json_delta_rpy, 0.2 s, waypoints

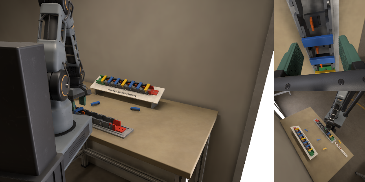R 346 39 72, 0 -1 -100, -94 35 0, 65. Base. Camera -558 -397 489, 94 13 -33, 15 -99 3

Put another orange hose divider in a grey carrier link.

{"arm": {"position": {"x": -3.8, "y": 20.1, "z": 14.2}, "rotation": {"roll": 0.0, "pitch": -0.1, "yaw": 4.6}}}
